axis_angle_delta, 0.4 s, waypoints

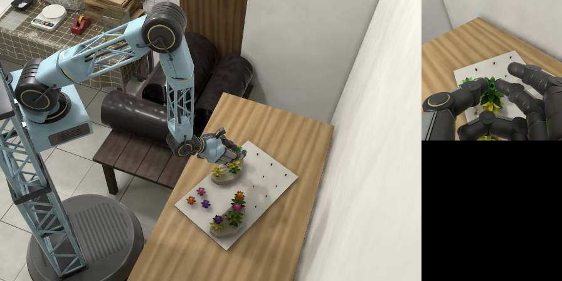R 667 -310 1050, 82 -8 -56, -11 -99 -3, 8, tips 0 -17 176, 30 32 178, 0 15 178, -30 -25 119. Base. Camera 29 -1176 2470, 32 53 -79, 88 -47 4

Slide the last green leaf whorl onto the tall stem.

position: 0.0 0.0 -0.6; rotation: -0.43 -0.78 -0.45 1.1; gripper: 0.0; thumb: 0.0 0.5 -0.2; index: 0.0 0.0 0.0; middle: 0.0 -0.6 -0.2; ring: 0.0 0.0 0.0
base: 0.0 0.0 0.0
